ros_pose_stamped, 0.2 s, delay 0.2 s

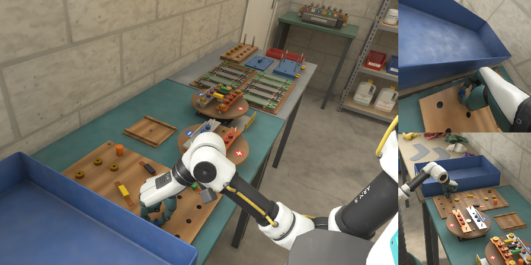R 425 -194 17, 0 0 -100, 87 50 0, 3, tips 15 33 124, 17 59 125, 7 43 66, -10 41 59, -21 40 53. Base. Camera 252 235 598, 19 -81 -56, -95 -30 12
pose: {position: {x: 0.4246, y: -0.1944, z: 0.0166}, orientation: {x: -0.502, y: -0.865, z: -0.001, w: 0.001}}
gripper: {position: 0.0029}
thumb: {thumb_x: 0.0150, thumb_y: 0.0334, thumb_z: 0.1237}
index: {index_x: 0.0166, index_y: 0.0591, index_z: 0.1251}
middle: {middle_x: 0.0065, middle_y: 0.0435, middle_z: 0.0665}
ring: {ring_x: -0.0097, ring_y: 0.0405, ring_z: 0.0586}
little: {little_x: -0.0212, little_y: 0.0395, little_z: 0.0533}
base: {forward: 0.0000, left: 0.0000, turn_left: 0.000}

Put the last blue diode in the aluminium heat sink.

pose: {position: {x: 0.4252, y: -0.2322, z: 0.0583}, orientation: {x: -0.480, y: -0.877, z: -0.001, w: 0.001}}
gripper: {position: 0.0000}
thumb: {thumb_x: 0.0174, thumb_y: 0.0507, thumb_z: 0.1174}
index: {index_x: 0.0190, index_y: 0.0416, index_z: 0.1183}
middle: {middle_x: 0.0066, middle_y: 0.0445, middle_z: 0.0634}
ring: {ring_x: -0.0097, ring_y: 0.0420, ring_z: 0.0557}
little: {little_x: -0.0212, little_y: 0.0405, little_z: 0.0513}
